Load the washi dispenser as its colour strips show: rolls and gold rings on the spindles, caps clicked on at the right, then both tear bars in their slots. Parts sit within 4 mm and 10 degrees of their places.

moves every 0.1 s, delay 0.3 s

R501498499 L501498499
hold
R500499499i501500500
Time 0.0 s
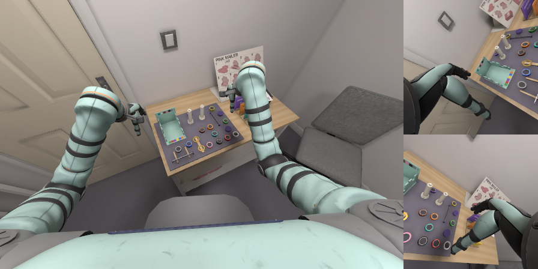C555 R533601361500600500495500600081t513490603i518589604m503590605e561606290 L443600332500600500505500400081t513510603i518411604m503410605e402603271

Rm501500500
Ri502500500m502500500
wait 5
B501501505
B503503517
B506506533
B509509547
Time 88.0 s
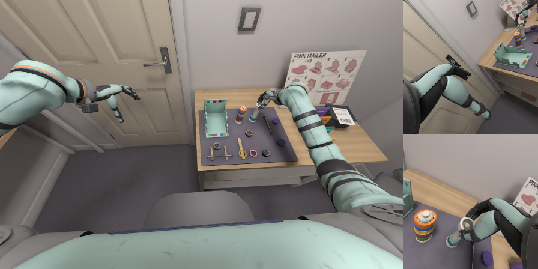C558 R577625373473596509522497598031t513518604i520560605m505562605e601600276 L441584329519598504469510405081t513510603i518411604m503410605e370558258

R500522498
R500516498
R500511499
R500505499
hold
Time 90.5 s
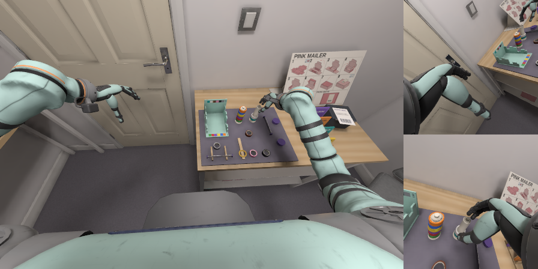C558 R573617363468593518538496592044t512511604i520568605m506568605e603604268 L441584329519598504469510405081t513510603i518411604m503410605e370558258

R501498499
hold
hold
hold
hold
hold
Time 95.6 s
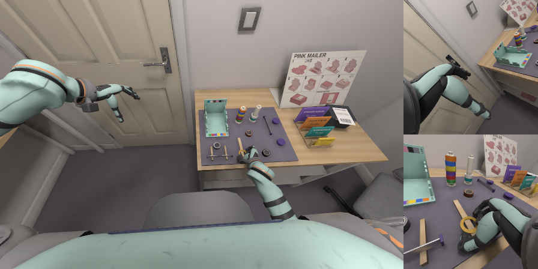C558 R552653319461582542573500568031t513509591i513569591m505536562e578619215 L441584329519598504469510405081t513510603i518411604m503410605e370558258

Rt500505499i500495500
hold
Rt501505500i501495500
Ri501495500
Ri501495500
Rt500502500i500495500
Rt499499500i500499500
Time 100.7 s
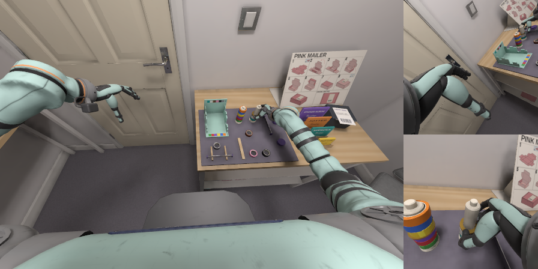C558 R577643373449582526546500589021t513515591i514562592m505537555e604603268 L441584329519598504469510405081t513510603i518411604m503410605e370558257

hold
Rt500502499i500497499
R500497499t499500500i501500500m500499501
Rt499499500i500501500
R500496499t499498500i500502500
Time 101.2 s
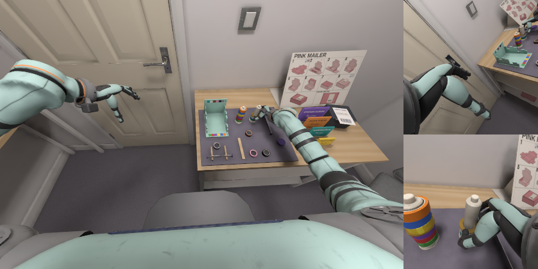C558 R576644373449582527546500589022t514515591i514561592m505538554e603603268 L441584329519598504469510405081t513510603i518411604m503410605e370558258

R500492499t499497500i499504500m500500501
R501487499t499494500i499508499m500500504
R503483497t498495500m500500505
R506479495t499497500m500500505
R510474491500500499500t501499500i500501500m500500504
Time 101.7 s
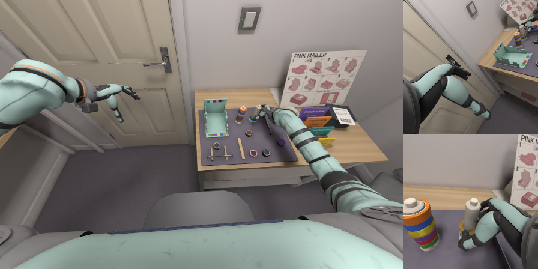C558 R576642373449582527546500589025t513513591i513564592m505537555e604603268 L441584329519598504469510405081t513510603i518411604m503410605e370558258

R510470488499498497500t501500500
R504471488498496495500
R496474490498495493500m500500501
R488477492498494492500
R484480494498493492500
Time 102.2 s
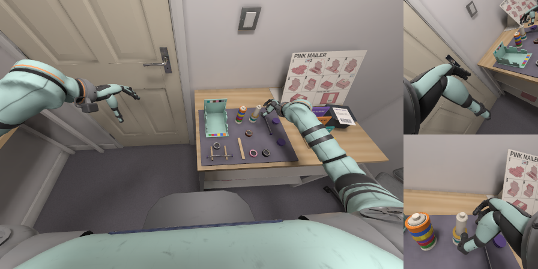C558 R580629369451584525544499590032t513509591i513570591m505536562e610599265 L441583329519598504469510405081t513510603i518411604m503410605e370558258

R485485496498495494500
R489491498499497496500
hold
R499498499
hold
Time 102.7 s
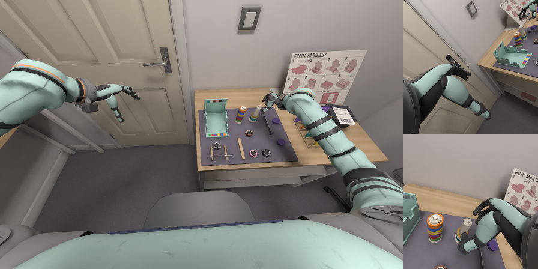C558 R574619365461590518535497594032t513509591i513570591m505536562e613593268 L441584329519598504469510405081t513510603i518411604m503410605e370558258

hold
Ri500501502m500500501
Rt501497506i501505508m500501510
Rt502490511i502512512m499512529
Rt499484511i504517510m499531539
Rt500485506i506512505m500549531
Rm501538514
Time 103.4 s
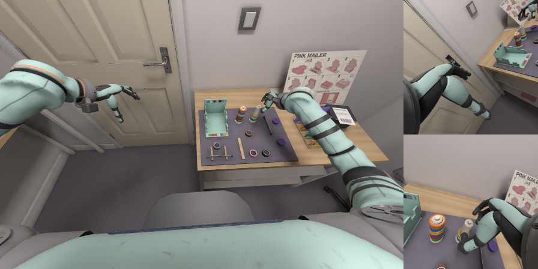C558 R573619366461591517535497594033t513508592i513572595m505536565e613593269 L441584329519598504469510405081t513510603i518411604m503410605e370558258

Rt500496500i503501500m501524502
Rt499498500m501511499
hold
R498498496499499498500t500510501i501495501m500493500
R494498491499497496500t500516501i500490501m500487500
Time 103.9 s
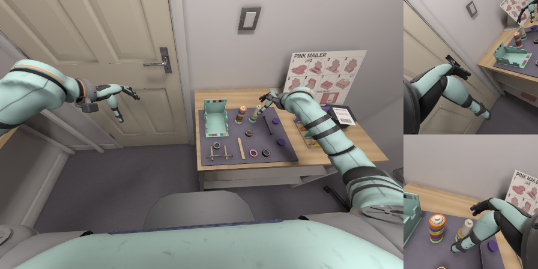C558 R573619366461591517535497594081t514491603i519589604m505583605e613593269 L441583329519598504469510405081t513510603i518411604m503410605e370558258

R490499486498495493500i500487500m500488500
R489501483497492489500t500511500i500489500m500488500
R489506483497490487500t500505500i500495500m500495500
R490514484496490487500t500504500i500494500m500495500
R492524484496491487500t500504500i500498500m500499500
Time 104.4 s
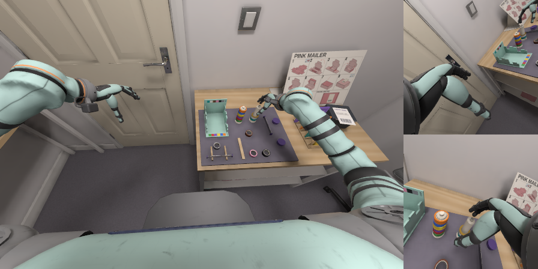C558 R571619362467593514530497595062t513503605i520579605m505577605e613593269 L441583329519598504469510405081t513510603i518411604m503410605e370558258

R494533483497491487500t500501500m500499500
R495537483497491489500t500502500i500499500m500499500
R497536484497493491500t500499500i500498500
R499529488498495493500
R499520493
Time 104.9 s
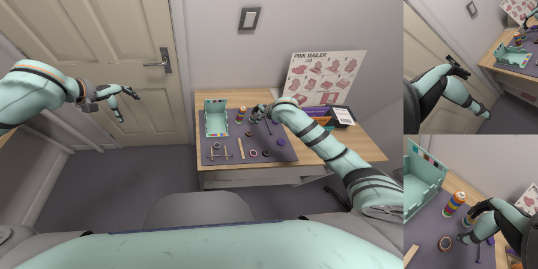C558 R567630353490599503512498599049t513510605i520572605m505571605e613594268 L441584329519598504469510405081t513510603i518411604m503410605e370558258

R499512497
R500504499500500500500
hold
hold
hold
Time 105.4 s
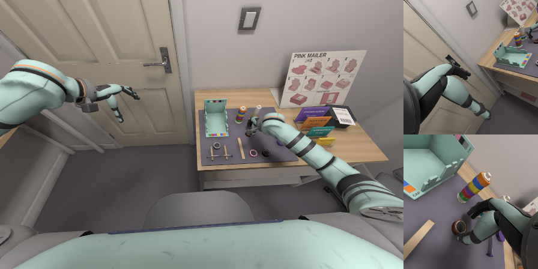C558 R566645348500600500504500600048t513509605i520570605m505570605e610598265 L441583329519598504469510405081t513510603i518411604m503410605e370558258

hold
R500506499
R500514500
R500513500
R500509499
R501505499500501499500
hold
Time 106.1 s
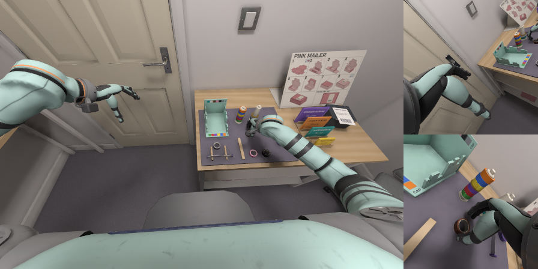C558 R566649348500600500504500600048t513509605i520570605m505570605e609599265 L441584329519598504469510405081t513510603i518411604m503410605e370558258

R500498499500500500500
hold
hold
hold
R500499499t500505500i500494500m500494500
Rt500511500i500489500m500489500
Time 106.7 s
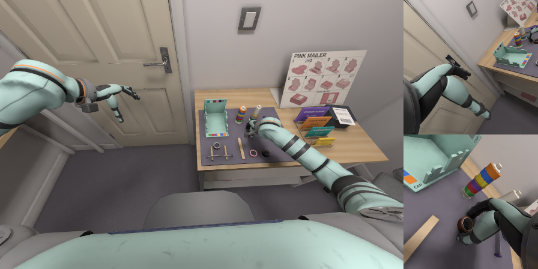C558 R566652348501600500504500600048t513509605i520570605m505570605e608600265 L441584329519598504469510405081t513510603i518411604m503410605e370558258

Rt500503500i500499500m500499500
Rt500508499i500497499m500497499
R500498499t500499500i500496500m500496500
R500497499t500502500i500497500m500497500
Rt500505499i500497500m500497500
R501496500t501512498i500497499m500497499
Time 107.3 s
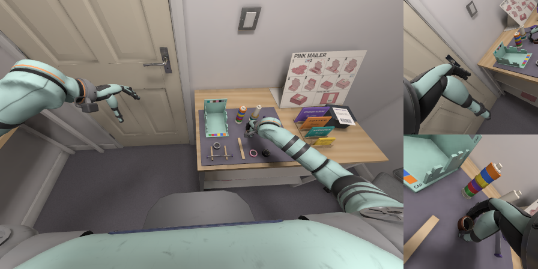C558 R566652348501600500504500600034t513517604i520563605m505564605e608601265 L441584329519598504469510405081t513510603i518411604m503410605e370558258

R502489500t501511498
R504479502t501511498i499494499m500494498
R509469505e511484508
R513462509
R517460512
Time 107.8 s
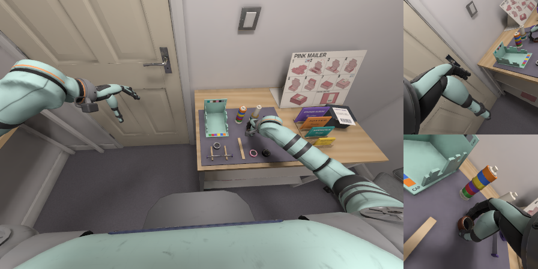C558 R567648348501600500504500600031t513518604i520562605m505562605e609600265 L441584329519598504469510405081t513510603i518411604m503410605e370558258

R519460515
R521463519
R523468523
R521477526
R517485527
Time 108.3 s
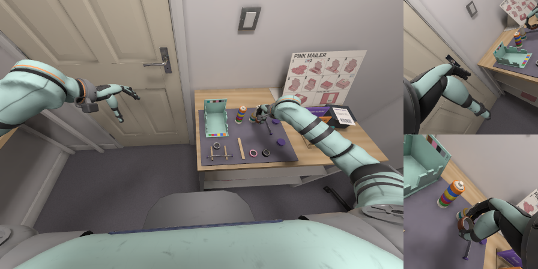C558 R575628355501600500504500600030t513518604i520561605m505561605e615589270 L441584329519598504469510405081t513510603i518411604m503410605e370558258

R512493522501500500500
R506499516
R499500509
R494499504
hold
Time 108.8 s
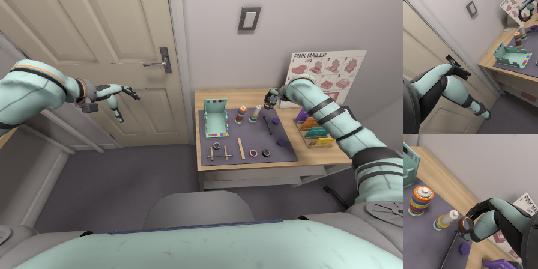C558 R585620369500600499504501600030t513518604i520561605m505561605e615582278 L441584329519598504469510405081t513510603i518411604m503410605e370558257

R498498499
hold
hold
hold
R491500501
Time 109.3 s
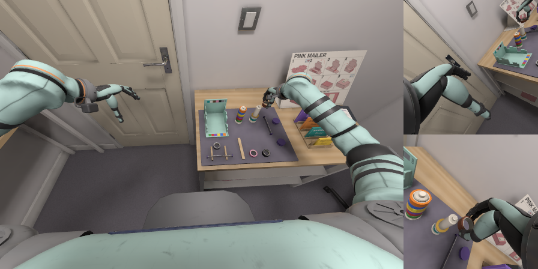C558 R583620371500600500504500600030t513518604i520561605m505561605e613583280 L441584329519598504469510405081t513510603i518411604m503410605e370558257

R482501502
R484503501
R490506500
R495508500
R499509499
R501515498
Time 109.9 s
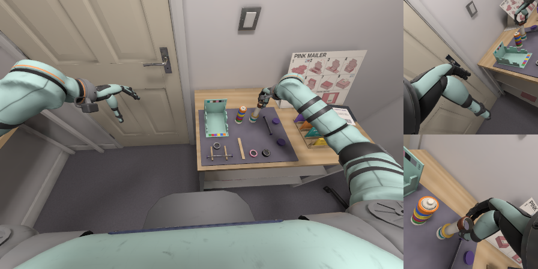C558 R577622372501600500504500600030t513518604i520561605m505561605e610584282 L441584329519598504469510405081t513510603i518411604m503410605e370558257

R501522499
R500525499
R499524499
R500519499
R500512499
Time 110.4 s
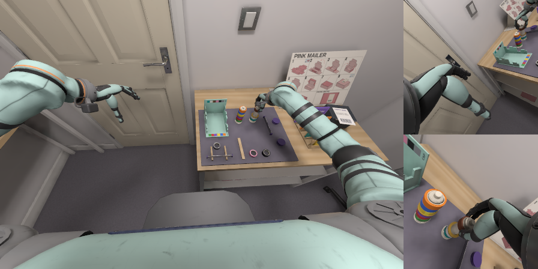C558 R576631372500600500504500600030t513518604i520561605m505561605e608588282 L441584329519598504469510405081t513510603i518411604m503410605e370558257

R500505499
hold
hold
hold
hold
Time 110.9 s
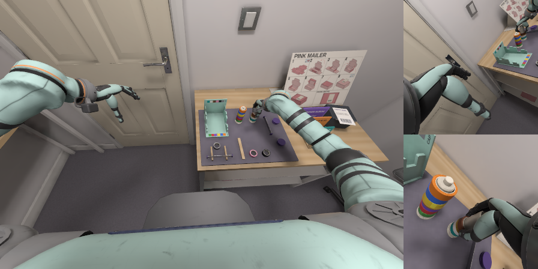C558 R576639372500600500504500600030t513518604i520561605m505561605e606591281 L441584329519598504469510405081t513510603i518411604m503410605e370558257

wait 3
R500497499t500505499i500497499m500497499
Rt500501500i500499500m500499500
R500497499t500499500i500501500m500501500
R500496499t500499500i500502500m500502500
R501491499t500498500i500503500m500503500
R500486499t500498500i500503500m500503500
R499479500t500494500i500506500m500506500
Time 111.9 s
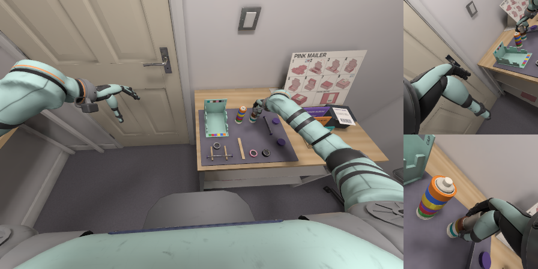C558 R576639372500600500504500600033t513516604i520562605m505562605e606591281 L441584329519598504469510405081t513510603i518411604m503410605e370558257

R499473500t500494500
R498468500i500504500
R497466498
R495472492
R494482485
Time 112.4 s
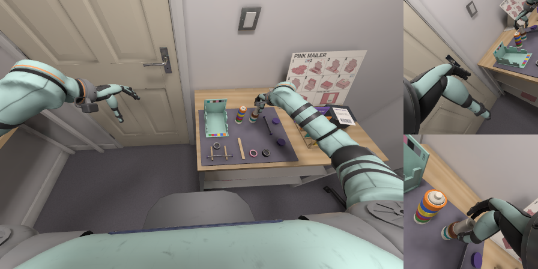C558 R576629372501600500504500600045t513511604i520568605m505569605e607588282 L441584329519598504469510405081t513510603i518411604m503410605e370558257

R492493475
R490503465
R488511459
R488516456
R491519454
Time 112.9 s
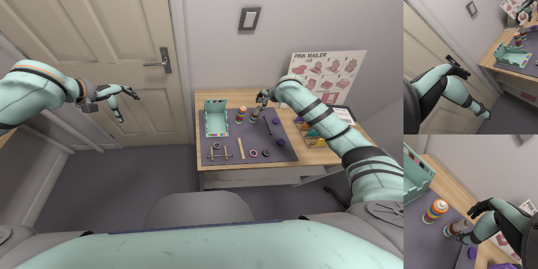C558 R572619364501600500504500600047t513509604i520569605m505570605e612585280 L441584329519598504469510405081t513510603i518411604m503410605e370558257

R493521454
R496523455
R498524456
R499523459
R498522462
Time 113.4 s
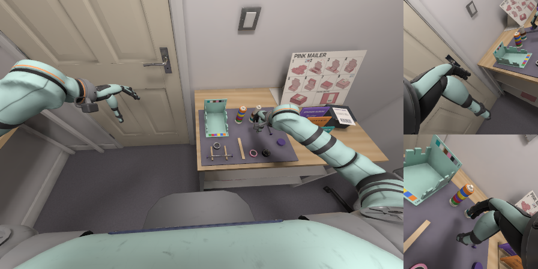C558 R567629340500600501504499600047t513509604i520569605m505570605e617591265 L441584329519598504469510405081t513510603i518411604m503410605e370558258

R498518470
R498514479
R499512488
R499511495
R500506498
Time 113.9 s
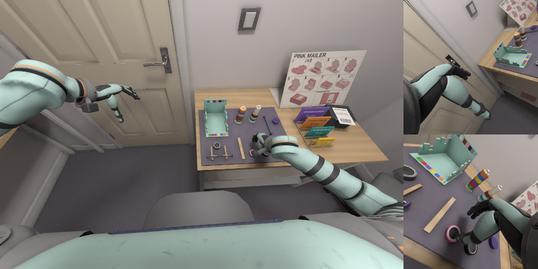C558 R566641321500600500504499600047t513509604i520569605m505570605e620595247 L441584329519598504469510405081t513510603i518411604m503410605e370558258

hold
hold
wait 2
R500506500
R500514499
R501513498
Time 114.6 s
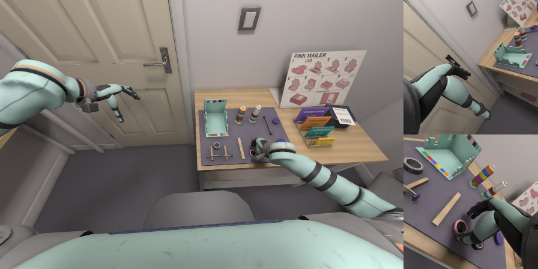C558 R565645318500600500504500600047t513509604i520569605m505570605e619596244 L441584329519598504469510405081t513510603i518411604m503410605e370558258

R501509499
R500505499
hold
hold
hold
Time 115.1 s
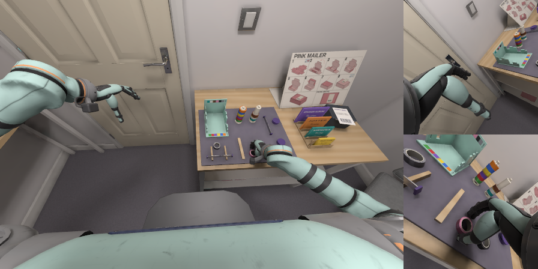C558 R566651318500600500504500600047t513509604i520569605m505570605e618598243 L441584329519598504469510405081t513510603i518411604m503410605e370558258

R500499499t500506500i500494500m500495500
Ri500489500m500489500
Rt500506500i500493500
Rt500504500i500495500m500495500
R500498499t500499500i500499500m501500500
R500497499t500504500i500498500m500499500
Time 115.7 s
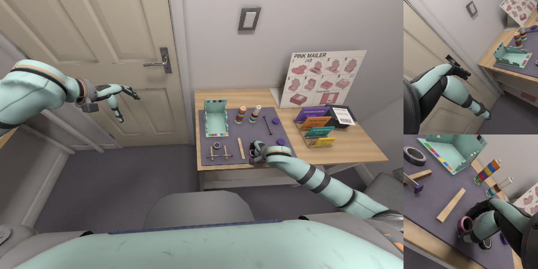C558 R566652318500600500504500600036t513514604i520562605m505563605e617598243 L441584329519598504469510405081t513510603i518411604m503410605e370558258

Rt500509499i500497500m500496499
R501497500t501511498i499496499m499495498e503496504
R502491502t501506499i499497499m500497499e504494506
R503485506t500508499i499495499m500495499
R507481517500500501500
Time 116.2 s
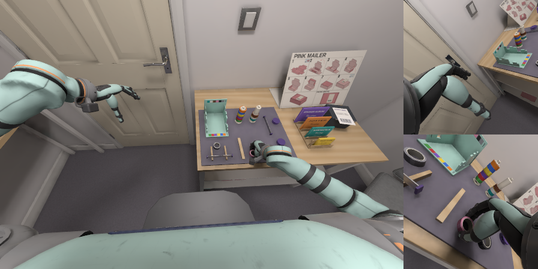C558 R566651318500600500504500600032t513516605i520560606m505561605e617598243 L441584329519598504469510405081t513510603i518411604m503410605e370558258

R512478528
R515476536
R517474541
R518474542
R517474542
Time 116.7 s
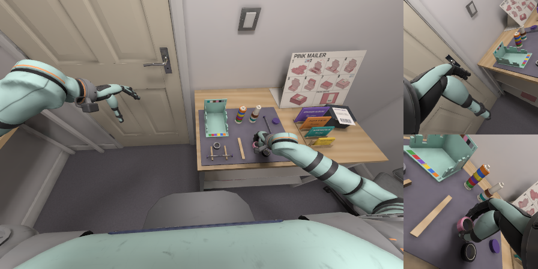C558 R570642328500600500504500600031t513516605i520559605m505560605e620594249 L441584329519598504469510405081t513510603i518411604m503410605e370558258

R517474542
R517474541
R515476540t501510498i500495499m500495498
R513478538t501511498m500494498
R509483531t501512498
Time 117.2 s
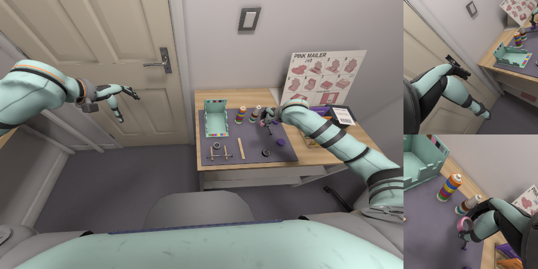C558 R580629352499600499504501600031t513516605i520559605m505560605e621585265 L441584329519598504469510405081t513510603i518411604m503410605e370558258

R504489523
R497493513
R493496506t501510498m500495499
R495498502t500508499i499496499m500496499
R498498499
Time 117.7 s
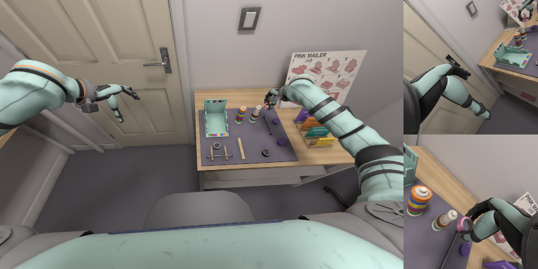C558 R584620369499600499504501600030t513516604i520559605m505559605e616580278 L441584329519598504469509405081t513510603i518411604m503410605e370558257

hold
Rt501508499
hold
hold
hold
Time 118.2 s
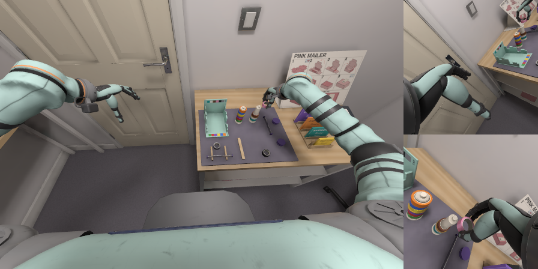C558 R583620371500600500504500600031t513516605i520559605m506560605e614581280 L441584329519598504469510405081t513510603i518411604m503410605e370558257

hold
R500499499
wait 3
R491499501
R483501503
R485503502
R490505501
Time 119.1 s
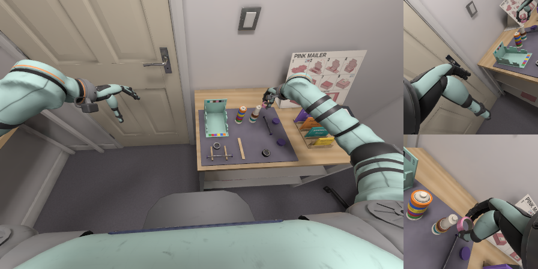C558 R583620371500600500504500600031t513516605i520559605m506559605e614581280 L441584329519598504469510405081t513510603i518411604m503410605e370558257

R495507500
R499508500
R500511499
R500514499
R500517499
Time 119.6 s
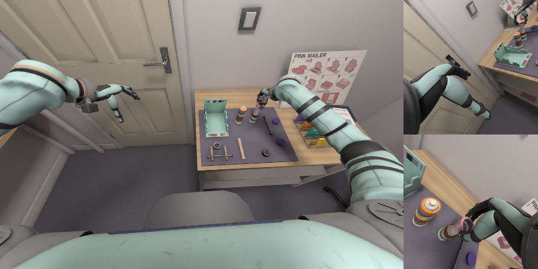C558 R576623372500600500504500600031t513516605i520559605m506559605e611583283 L441584329519598504469510405081t513510603i518411604m503410605e370558257

R500519499
R500516499
R501510499500500500500
R500504498
hold
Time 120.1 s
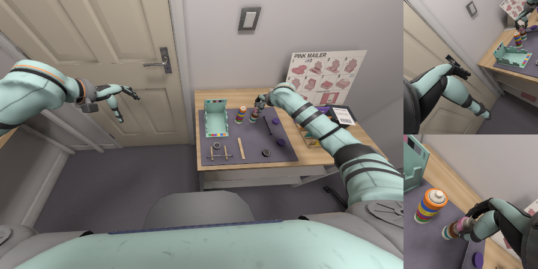C558 R576632372500600500504500600031t513516605i520559605m506559605e608587282 L441584329519598504469510405081t513510603i518411604m503410605e370558257

R500499499
hold
Rt500506499i500498500m500497499
R500497499t500502500i500499500m500499500
Rt500499500i500501500m500501500
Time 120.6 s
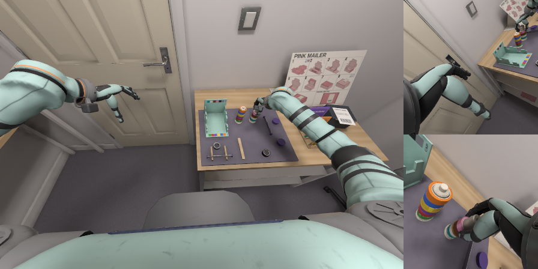C558 R576636372500600500504500600031t513516605i520559605m506559605e608588282 L441584329519598504469510405081t513510603i518411604m503410605e370558257

R500497499t500499500i500501500m500501500
R500496499t500498500i500502500m500502500
R500491499t500498500i500502500m500503500
R501486499t500495500i500506500m500506500
R504479498t500495500i500508500m500507500
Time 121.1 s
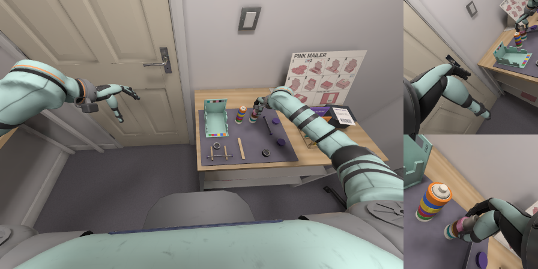C558 R576635372500600500504500600034t513514605i520560605m506561605e608588282 L441584329519598504469510405081t513510603i518411604m503410605e370558257

R508473497m500506500
R509472494t500499500
R510475490
R509483481
R507491472
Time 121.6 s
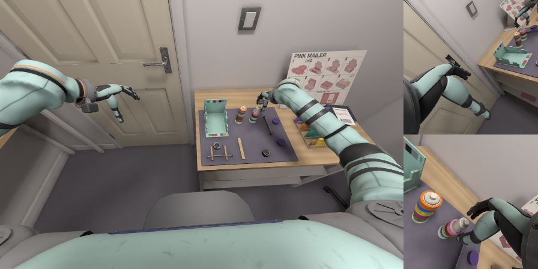C558 R579625371500600500504500600047t513509605i520568605m506569605e611584282 L441584329519598504469510405081t513510603i518411604m503410605e370558257

R504502461
R502511454
R502518452
R501522453
R500525455
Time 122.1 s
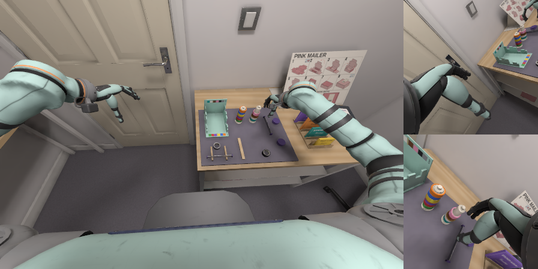C558 R582621357500600500504500600048t513509605i520569605m506570605e620580272 L441584329519598504469510405081t513510603i518411604m503410605e370558257

R500526456
R500526457
R500524460
R500519468
R500515477
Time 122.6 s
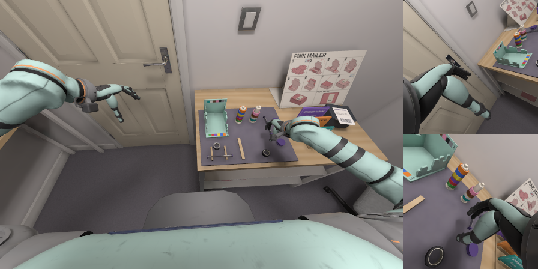C558 R582634332500600500504500600048t513509605i520569605m506570605e627582252 L441584329519598504469510405081t513510603i518411604m503410605e370558258

R500513487
R500512494
R500506498500500499500
hold
R500499499
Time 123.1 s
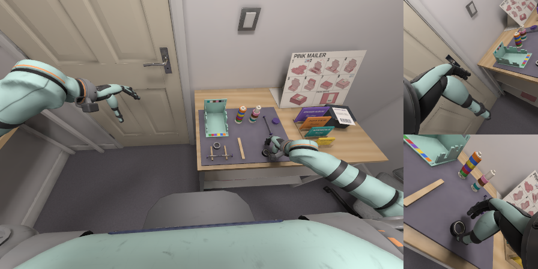C558 R582644319499600500504500600048t513509605i520569605m506570605e627585239 L441584329519598504469510405081t513510603i518411604m503410605e370558258

hold
hold
hold
R500506500
R500513499
R500512499
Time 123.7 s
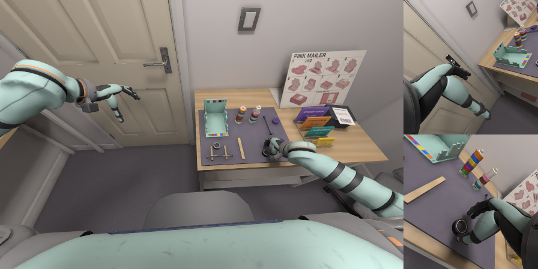C558 R582646319500600500504500600048t513509605i520569605m506570605e626586238 L441584329519598504469510405081t513510603i518411604m503410605e370558258

R499509499
R499504499
hold
hold
R501499499t500503500i500497500m500497500
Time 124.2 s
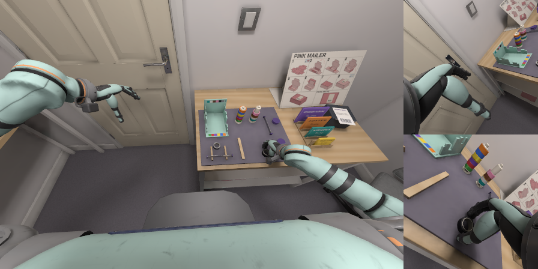C558 R582652319500600500504500600048t513509605i520569605m506570605e624589238 L441584329519598504469510405081t513510603i518411604m503410605e370558258

Rt500509500i500492500m500491500
Rt500502500i500499500m500499500
Rt500506499i500497499m500497499
R500498499t500503500i500496500m500496500
R500497499t500504500
Rt500504500i500496500m500495500
